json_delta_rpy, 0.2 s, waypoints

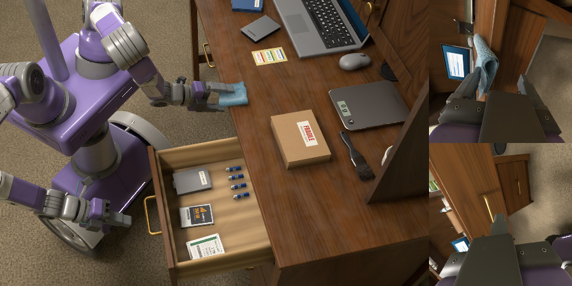R 405 -247 69, 65 49 -58, -46 -35 -81, 0. L 423 260 123, 66 67 -34, -24 -24 -94, 80. Camera 948 -633 1300, -31 50 -81, 84 54 0

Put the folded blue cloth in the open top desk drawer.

{"right": {"position": {"x": 0.1, "y": 0.0, "z": 0.0}}, "left": {"position": {"x": -1.6, "y": -6.5, "z": -1.0}, "rotation": {"roll": 0.0, "pitch": 0.0, "yaw": 4.0}}}
